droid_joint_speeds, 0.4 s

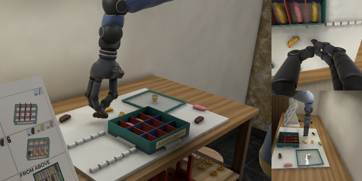R joints 96 22 -110 95 -65 5 81, 784 5 72, 1 13 -99, 12 98 13, 0, tips 0 -4 174, 15 4 176, -15 4 176. Torso joints 659. Base. Camera -30 718 533, 63 -69 -34, -72 -69 5

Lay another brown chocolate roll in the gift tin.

[-0.03, -0.01, -0.01, -0.02, 0.02, -0.02, -0.02, 1.00, 0.000, 0.000, 0.000, 0.000, 0.000, 0.000, 0.000, 0.000, 0.000, -0.001, 0.000, 0.000, 0.000]
